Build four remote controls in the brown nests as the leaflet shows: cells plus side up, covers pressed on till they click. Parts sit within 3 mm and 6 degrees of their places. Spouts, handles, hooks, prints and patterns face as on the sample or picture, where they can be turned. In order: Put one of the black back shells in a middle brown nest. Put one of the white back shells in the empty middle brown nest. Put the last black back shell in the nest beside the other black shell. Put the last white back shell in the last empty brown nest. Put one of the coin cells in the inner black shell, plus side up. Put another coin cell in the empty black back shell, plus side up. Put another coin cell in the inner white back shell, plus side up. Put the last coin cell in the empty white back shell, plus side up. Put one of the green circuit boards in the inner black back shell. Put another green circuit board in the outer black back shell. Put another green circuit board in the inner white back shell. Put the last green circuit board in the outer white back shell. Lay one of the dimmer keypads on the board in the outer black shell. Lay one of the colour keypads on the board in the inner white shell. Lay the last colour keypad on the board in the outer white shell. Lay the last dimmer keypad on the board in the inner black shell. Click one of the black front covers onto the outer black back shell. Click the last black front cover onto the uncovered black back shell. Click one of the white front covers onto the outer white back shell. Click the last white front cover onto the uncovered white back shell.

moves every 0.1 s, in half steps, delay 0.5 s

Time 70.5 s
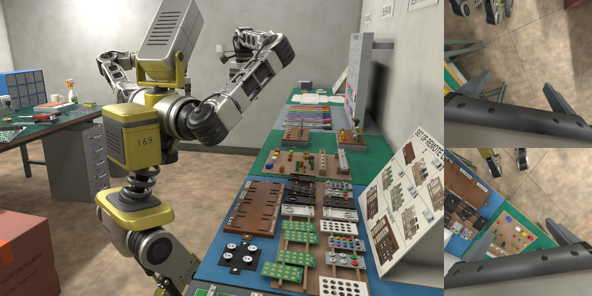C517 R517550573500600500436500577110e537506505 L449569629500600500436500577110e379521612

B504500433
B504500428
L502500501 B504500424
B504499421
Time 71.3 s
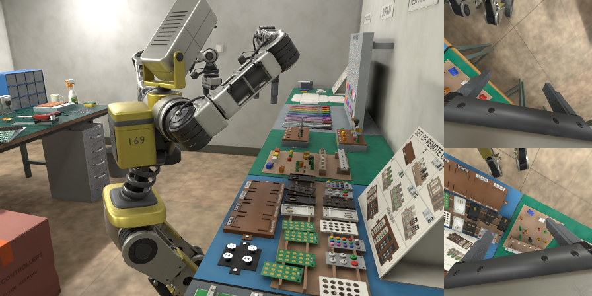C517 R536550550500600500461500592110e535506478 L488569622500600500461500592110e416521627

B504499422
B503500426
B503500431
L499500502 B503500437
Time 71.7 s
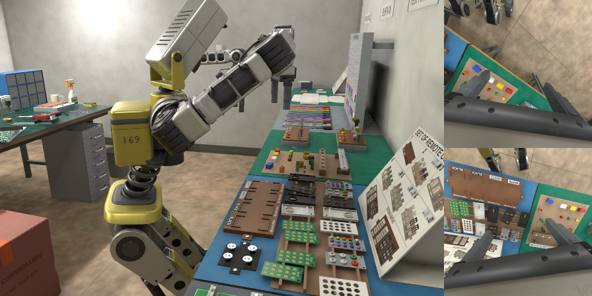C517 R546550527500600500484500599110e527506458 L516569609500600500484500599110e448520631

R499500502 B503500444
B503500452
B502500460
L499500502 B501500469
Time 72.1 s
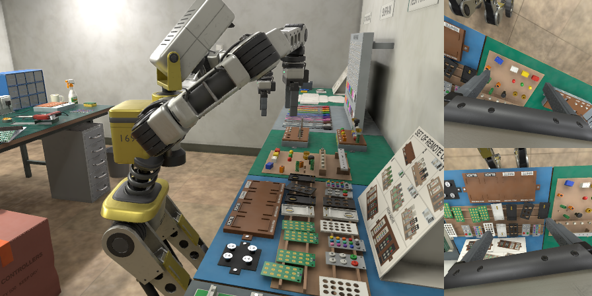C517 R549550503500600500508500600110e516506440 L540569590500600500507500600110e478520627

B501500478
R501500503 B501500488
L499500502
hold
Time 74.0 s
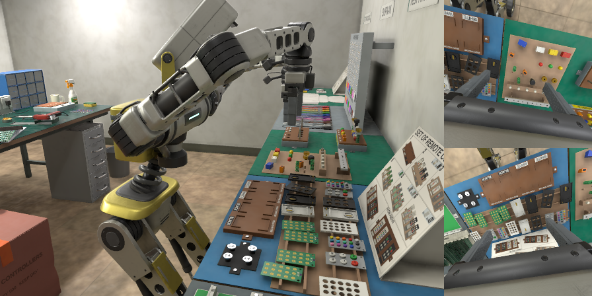C517 R548550479500600500531500595110e500506426 L559569568500600498528502596110e507523618

L501526512489488504500e495552515
L500530504489488504500
L502532496489490506500e506552507
L504534486489494506500e514552502
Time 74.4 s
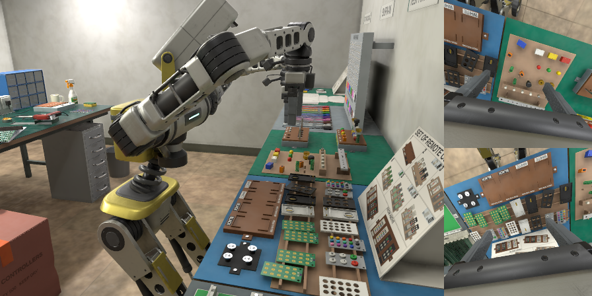C517 R548550479500600500531500595110e500506426 L559572572500600493519507598110e504528621

L507534479490496507500e521556497
L508530468493500506500e529556494
Re500494500 L509528460493502506500e535548485
L513524453496506505500e541540483
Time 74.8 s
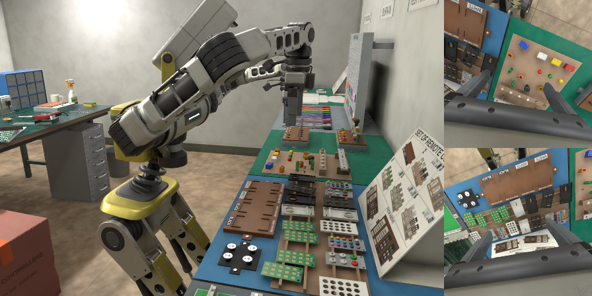C517 R548550479500600500531500595110e500506426 L559578574498599485509516598110e503539624

L512518449498508504500e546534477
L511512446501510503500e551524470
L512506444503510499500e550516468
L514502445505512498500e551510464
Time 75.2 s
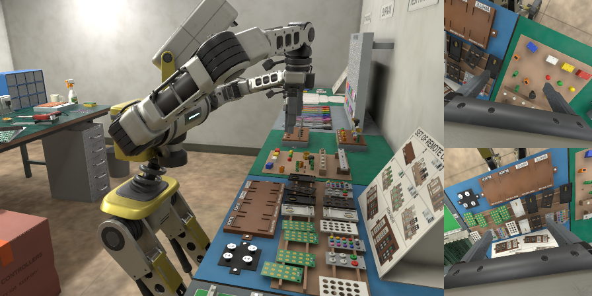C517 R548550479500600500531500595110e500506426 L560585569494597478507523597110e508550623

L511498446508512497500e549498465
L512496450511512496500e547488464
L511492457512510492500e543484464
L510490463512510492500e537484466
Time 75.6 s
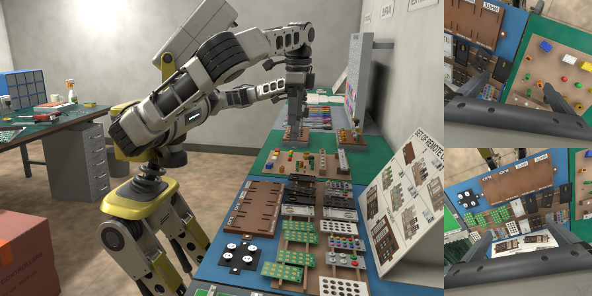C517 R548550479500600500531500595110e500506427 L563588558490597478512524596110e518558618

L509488467512510492500e531484470
L508488473512508492500e528476471
L508488477510506492500e521480479
L506490483508504493500e517482481
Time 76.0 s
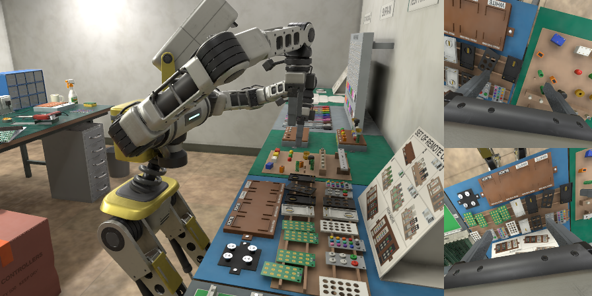C517 R548550479500600500531500595110e500506427 L565588547491598485521517596110e528558610

L506490487507502494500e514484484
L504494491506502496500e508488486
L502496495e502492495
hold
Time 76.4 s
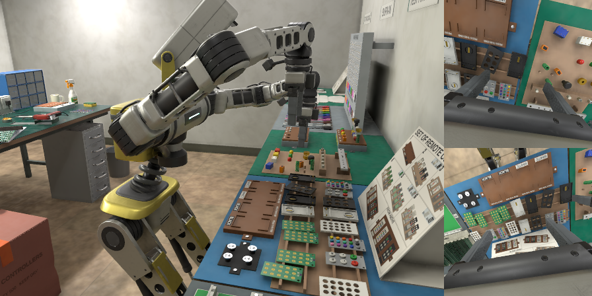C517 R548550479500600500531500595110e500506426 L567585540496600495528506596110e536553603

hold
hold
hold
R497502492500500500460 L500504500500500500460
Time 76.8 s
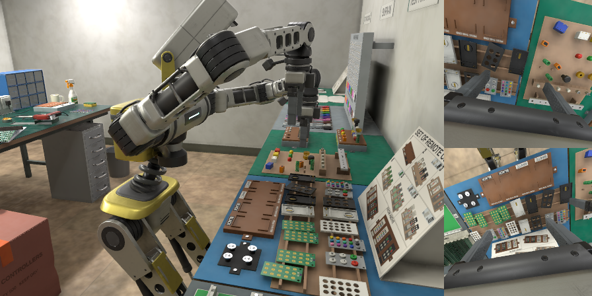C517 R548550479500600500531500595110e500506426 L568584537500600500530500595110e539550600

R490504478500500500460 L500510500500500500460
R477510448500500500464 L498524499500502500460
R466518421 L498542499
R457526401 L500570500
R452532393e440522405 L501592498
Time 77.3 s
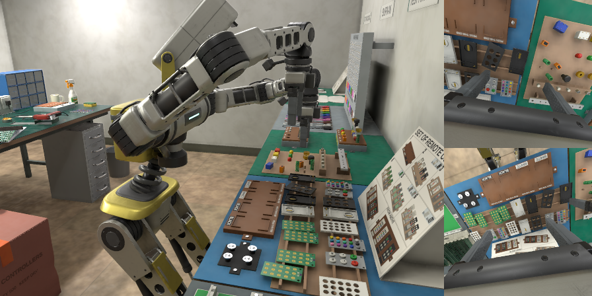C517 R548550479500600500531500595110e500506426 L568583537500600500530500595110e539550600

R452536393e433526410 L500602500
R452540397e434534417 L499598502
R456544403e435538426 L500570500
R460548409e435542435 L500538500
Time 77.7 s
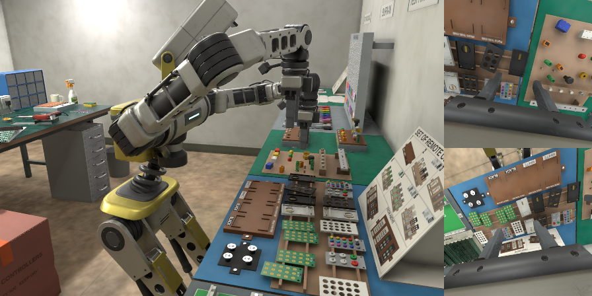C517 R543552469500600500531500595062e495507416 L568588537500600500531500595065e538552600

R462552415e437544445 L500514500
R464556420e438546452
R466560425499502502500e441544460
R469564429
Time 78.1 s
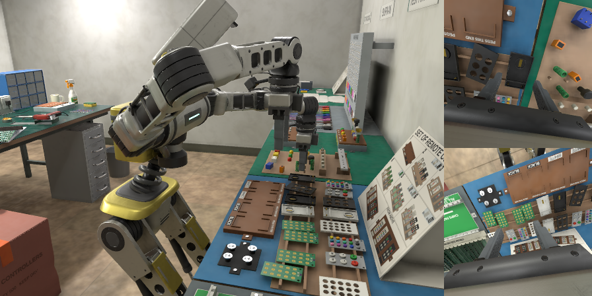C517 R533560447501600500531500595062e482513396 L568609537500600500531500595065e536558602

R472568435
R474572442
R476574447
R479576453
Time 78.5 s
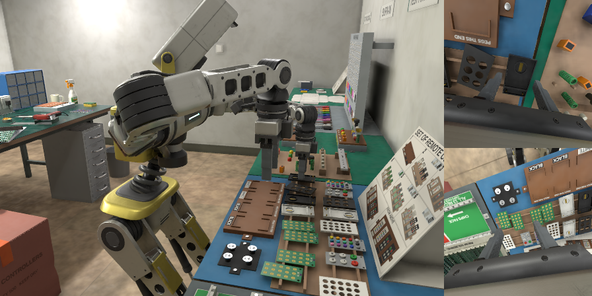C517 R525571428500600500531500595062e468523384 L568614537500600500531500595065e536560602

R484572462
R486562472
R490542482
R497522492
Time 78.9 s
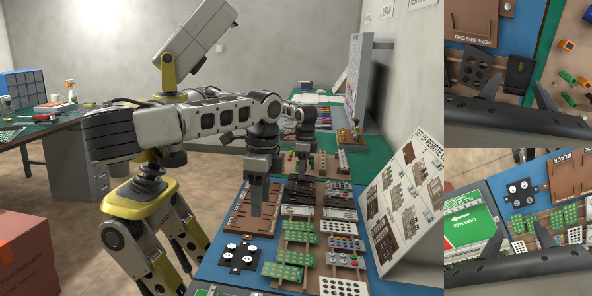C517 R518585414500600500532500595062e456533378 L568614537500600500531500595065e536560602

hold
hold
hold
L500506500
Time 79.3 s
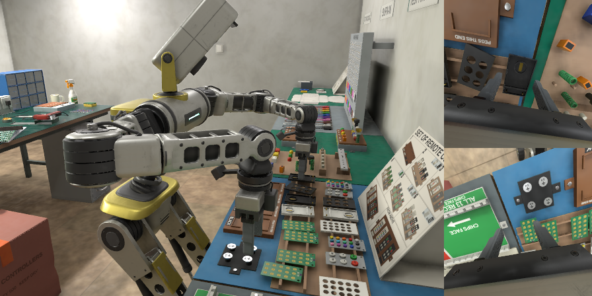C517 R514601406500600500532500595062e449541375 L568614537500600500531500595065e536560602

L500512500
L500516500
L500514500
L500510500
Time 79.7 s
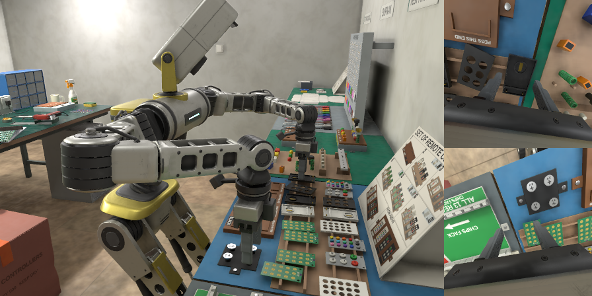C517 R514603405500600500532500595062e449542375 L568614537500600500531500595065e536560602

L500506500
hold
hold
L500500500500500500489
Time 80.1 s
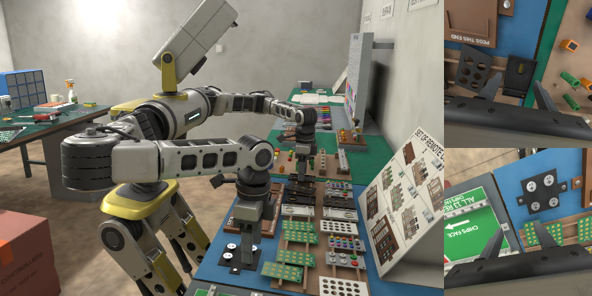C517 R514603405500600500532500595062e449542375 L568616537500600500531500595065e536561602

hold
hold
hold
hold
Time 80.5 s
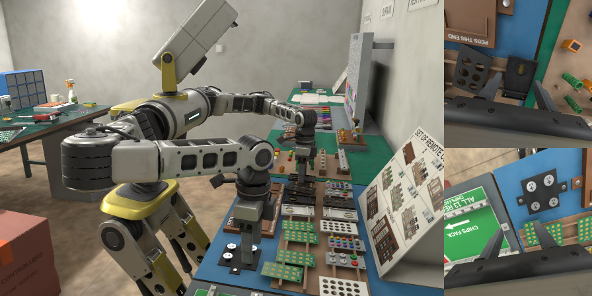C517 R514603405500600500532500595062e449542375 L568617537500600500531500595065e536561602

L500492500
L500484500
L498476499
L494474493
L484474477500498500500
L470478460498498499500
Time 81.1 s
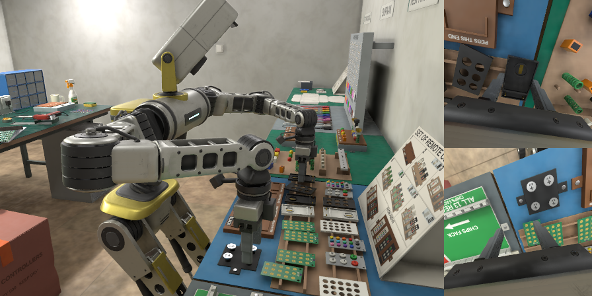C517 R514603405500600500532500595062e449542375 L568617537500600500531500595055e536561602

R499500497 L455480444498498499500
L445482431498498499500e529496460
L443484423498498499500
L441486423496498498500
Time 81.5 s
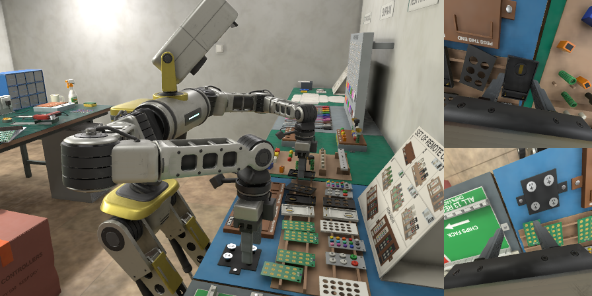C517 R514603405500600500532500595062e449542375 L567612536500600500531500595055e536560602

L439492422496498500500
L437496421496498500500
L437504421496498500500
L438508419496498498500
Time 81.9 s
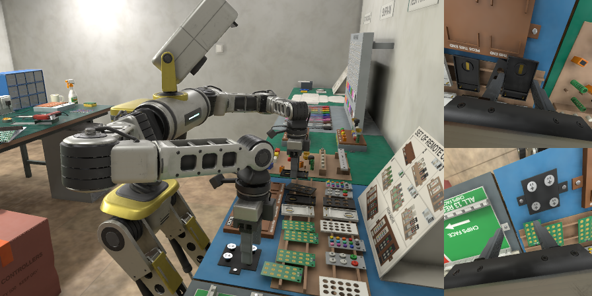C517 R514603405500600500532500595062e449542375 L558608524501600498529501596055e541560596

L436514418496498498500
L436518418497496501500e515510404
L440522424497496501500e507516411
L447524432e500516417
